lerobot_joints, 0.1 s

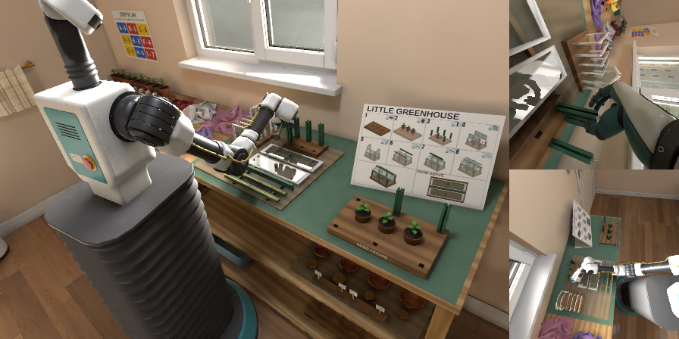R joints 38 3 72 36 -64 -99, 692 -179 884, 70 -13 -70, 18 98 -1, 29, tips 15 25 124, 23 68 125, 6 69 126, -10 40 66, -22 39 60. Torso joints 354. Base. Camera -419 -772 1555, 66 48 -58, 51 -85 -13
{"j1.pos": 38.4, "j2.pos": 2.8, "j3.pos": 72.5, "j4.pos": 35.7, "j5.pos": -64.0, "j6.pos": -99.0, "grip.pos": 30, "thumb_x.pos": 14.7, "thumb_y.pos": 24.7, "thumb_z.pos": 124.2, "index_x.pos": 23.5, "index_y.pos": 68.3, "index_z.pos": 124.9, "middle_x.pos": 6.0, "middle_y.pos": 69.2, "middle_z.pos": 125.5, "ring_x.pos": -10.0, "ring_y.pos": 40.1, "ring_z.pos": 65.9, "little_x.pos": -21.5, "little_y.pos": 38.6, "little_z.pos": 59.9, "t1.pos": 353.5, "forward.pos": 0.0, "left.pos": 0.0, "turn_left.pos": 0.0}

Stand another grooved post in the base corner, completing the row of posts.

{"j1.pos": 38.3, "j2.pos": 2.8, "j3.pos": 72.6, "j4.pos": 35.7, "j5.pos": -64.0, "j6.pos": -99.0, "grip.pos": 24, "thumb_x.pos": 14.7, "thumb_y.pos": 29.7, "thumb_z.pos": 124.2, "index_x.pos": 23.5, "index_y.pos": 65.3, "index_z.pos": 125.9, "middle_x.pos": 6.0, "middle_y.pos": 64.2, "middle_z.pos": 125.5, "ring_x.pos": -10.0, "ring_y.pos": 40.1, "ring_z.pos": 65.8, "little_x.pos": -21.3, "little_y.pos": 38.6, "little_z.pos": 59.9, "t1.pos": 353.5, "forward.pos": 0.0, "left.pos": 0.0, "turn_left.pos": 0.0}
